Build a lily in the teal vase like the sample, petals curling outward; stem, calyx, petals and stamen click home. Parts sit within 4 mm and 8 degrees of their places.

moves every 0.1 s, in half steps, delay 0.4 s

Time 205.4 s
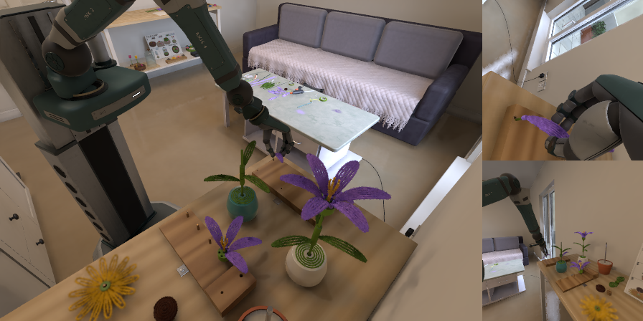C542 R527629404507595470597500524016t515533623i523564625m507564624e444506417

R394420473500508502500t501506499
R394422465500512502500
R396432447500516502500
R401446425498522502500t500503499i500498500
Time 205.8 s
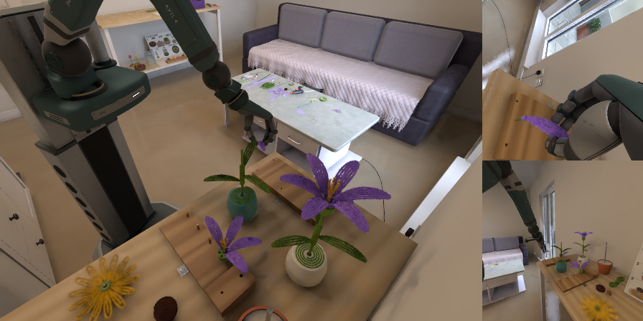C542 R508613401507595470598499520015t515533623i524563624m507564624e427490417

R413466401498528502500t500501500i500499500m499499500
R423482385498532502500t500501500
R431492375498534502500t500500501i499500500
R435498369498534502500m501500500
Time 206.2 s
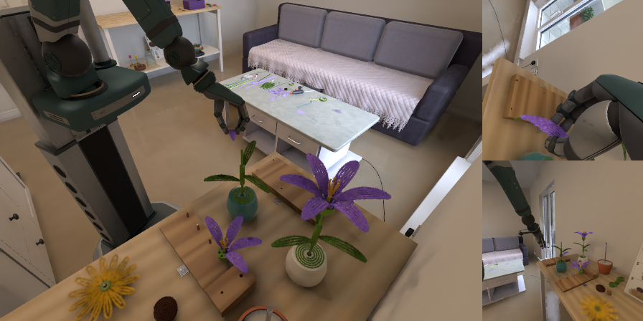C542 R485598390503595469600499506015t515533624i524563625m507563625e405479418

R437500367498534502500t500500499
R437500367498534502500t500501499i501499500m500499500
R435500367498532502500
R437502365498532502500
